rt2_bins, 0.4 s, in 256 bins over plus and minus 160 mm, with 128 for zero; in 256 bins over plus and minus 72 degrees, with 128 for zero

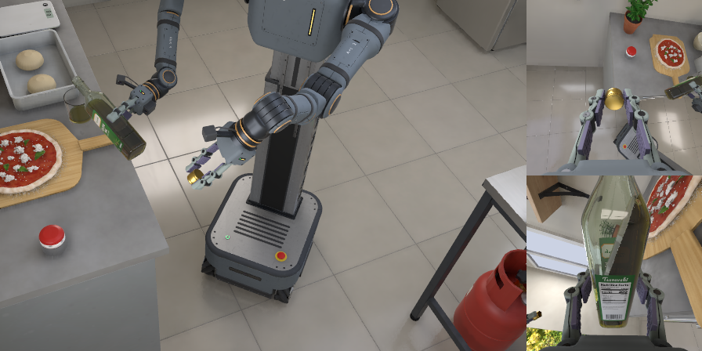R 430 -405 116, 97 -25 -5, -12 -28 -95, 61. L 699 -27 361, 30 -55 -78, -72 -66 20, 31. Camera 1473 291 1337, -64 -15 -75, -33 94 10

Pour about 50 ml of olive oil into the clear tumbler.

0 127 128 128 128 128 128 133 128 128 128 128 128 128 255
